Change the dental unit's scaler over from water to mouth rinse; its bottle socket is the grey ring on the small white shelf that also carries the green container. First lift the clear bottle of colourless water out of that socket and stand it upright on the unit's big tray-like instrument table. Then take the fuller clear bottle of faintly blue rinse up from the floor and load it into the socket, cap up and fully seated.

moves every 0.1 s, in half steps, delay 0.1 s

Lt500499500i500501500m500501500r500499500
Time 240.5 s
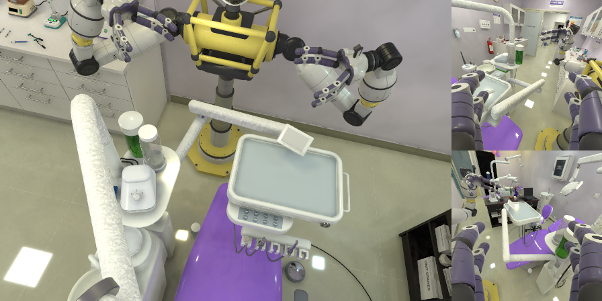C557 R439684495572532438437490423202t529383735i529616735m471616735r471384735e333766553 L604696472405524481478490597202t529617735i529383734m471383734r471617734e713788510

L494500496t500488500i500512500m500512500r500488500
L485498491t500488500i500512500m500512500r500488500
L473496482500502498500t500490500i500511500m500511500r500489500
L458494471498502498500t500494500i500511500m500511500r500489500
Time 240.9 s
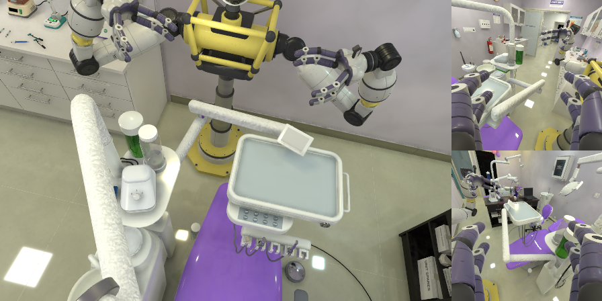C557 R439684495571532438437490423202t529383735i529616735m471616735r471384735e333766553 L601695471405524481479490597184t529605735i529395735m471395735r471605735e713787510

L447494463t500495500i500511500m500511500r500489500
L443492462498502500500t500495500i500511500m500511500r500489500
L443492460496502500500t500493500i500511500m500511500r500489500
L441492460t500492500i500511500m500511500r500489500
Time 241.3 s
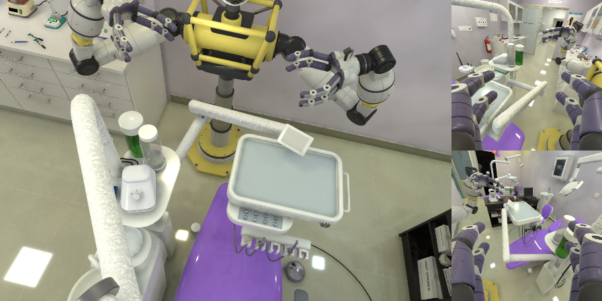C557 R439684495571532438437490423202t529383735i529616735m471616735r471384735e333766553 L590694463405527484481492598163t529597735i529409735m471409735r471591735e713779505

L439492460496500502500t500492500i500511500m500511500r500489500
L437490456496500502500t500491500i500511500m500511500r500489500
L431490453496502500500t500491500i500512500m500512500r500488500
L425490451t500491500i500512500m500512500r500488500
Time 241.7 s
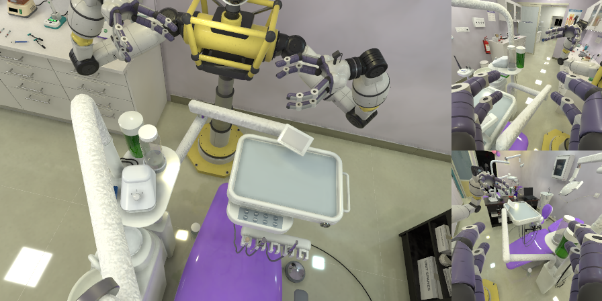C557 R439684495571532438437490423202t529383735i529616735m471616735r471384735e333766553 L574692452405528486484494598133t529584735i529425735m471425735r471575735e704772491

L420488447498500498500t500491500i500505500m500505500r500495500
L414486444498500496500t500490500i500505500m500505500r500495500
L410486442498500494500t500490500
L406486442497500492500t500491500i500503500m500503500r500497500
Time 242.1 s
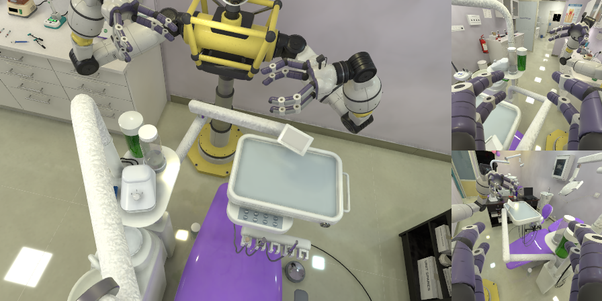C557 R439684495571532438437490423202t529383735i529616735m471616735r471384735e333765553 L559690442406532488486495599115t529573735i529432735m471432735r471568735e693766480

L406482444499498488500t500496499i500511499m500511499r500489499
L402480445501496484500t500497500i500501500m500501500r500499500
L402480447501496480500t500492499i500510499m500510499r500490499
L402480449500496476500t500499500i500496500m500496500r500505500
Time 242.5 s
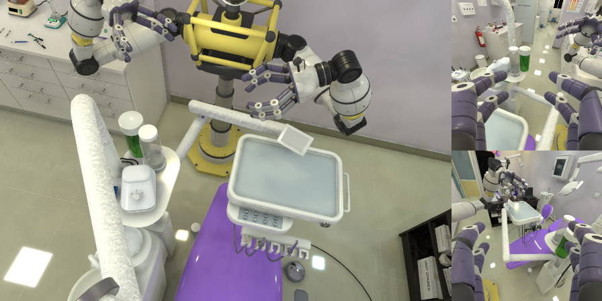C557 R439684495571532438437490423202t529383735i529616735m471616735r471384735e333765553 L538687430410543491488495599102t529566735i529438734m471438734r471562734e674754465

L405480452502494476500
L403480452502494474500
L401484455500494474500r500502500
L397488457500494474500
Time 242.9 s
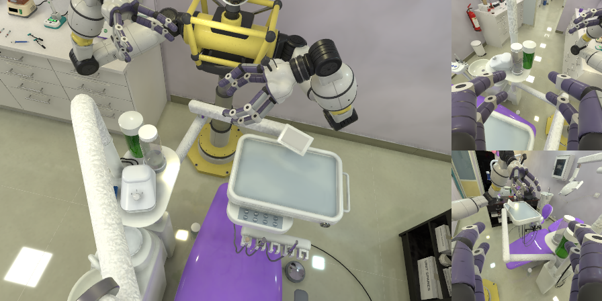C557 R439684495571532438437490423202t529383735i529616735m471616735r471384735e333766553 L518684419420560494488494599104t529565734i529436734m471436734r471565734e650732455

L395492461499494478500
L393496461497494482500
L391504463495494486500
L391508463495496488500
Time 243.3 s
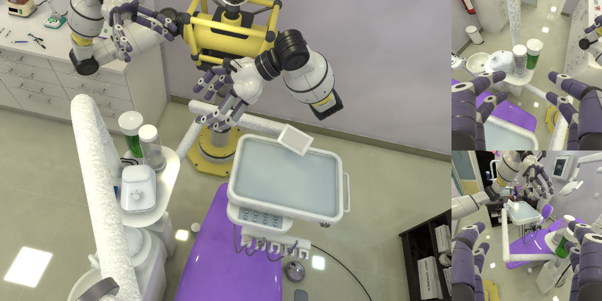C557 R439684495571532438437490423202t529383735i529616735m471616735r471384735e333766553 L496684411431572495487494599104t529565734i529435734m471435734r471565734e625713454

L390512467493496492500
L392514471492496497500
L394516473492496499500
L394518471492496499500
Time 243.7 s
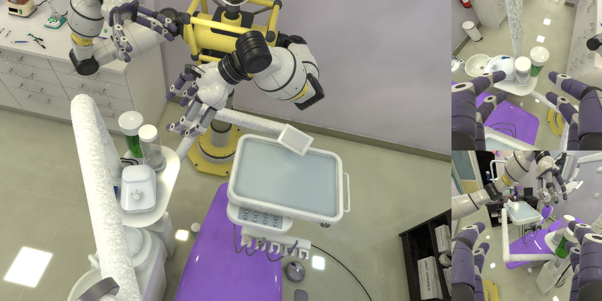C557 R439684495571532438437490423202t529383735i529616735m471616735r471384735e333766553 L474687404436577496488496599104t529565734i529435734m471435734r471565734e601702457

L400518475492498499500
L414516480
L439508484
L461504489494496502500
